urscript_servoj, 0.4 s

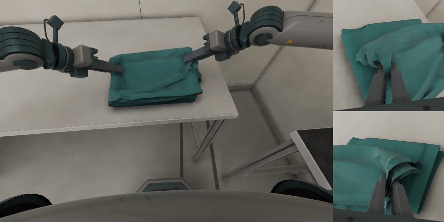R joints 96 55 -98 125 -107 40 65, 601 -115 113, 42 60 -68, 36 -80 -48, 12. L joints 93 63 -94 135 65 -46 74, 555 158 112, 49 -55 -68, -27 -84 47, 11. Torso joints 580. Base. Head -3 57. Camera 124 -3 491, 54 -3 -84, -5 -100 0
servoj([1.6767, 0.9620, -1.7179, 2.1844, -1.8600, 0.7064, 1.1270]) # right
rq_move(232) # right
servoj([1.6177, 1.1073, -1.6425, 2.3645, 1.1401, -0.8043, 1.2966]) # left
rq_move(234) # left
set_torso([0.580])
set_base([0.000, 0.000, 0.0000])
set_head([-0.0492, 0.9992])

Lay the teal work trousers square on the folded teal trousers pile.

servoj([1.6734, 0.9560, -1.7164, 2.1635, -1.8546, 0.7018, 1.1094]) # right
rq_move(243) # right
servoj([1.6149, 1.1025, -1.6416, 2.3461, 1.1440, -0.7984, 1.2821]) # left
rq_move(244) # left
set_head([-0.0521, 0.9987])
